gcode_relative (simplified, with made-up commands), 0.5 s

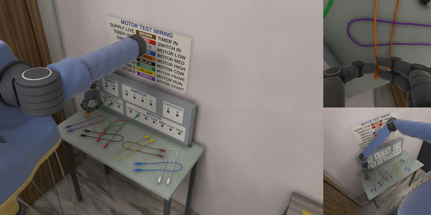R 716 124 43, -2 14 -99, -82 57 10, 2, tips 0 -14 158, 15 8 159, -15 13 160. Camera -417 -861 1178, 73 30 -61, 40 -91 3

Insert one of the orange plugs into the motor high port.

G91 G1 X-4.1 Y-26.2 Z34.9 A-0.2 B-0.4 C-4.1 S0.5
M100 (thumb) 0.0 3.5 -1.7
M100 (index) 0.0 -3.4 -1.4
M100 (middle) 0.0 -2.0 -0.3
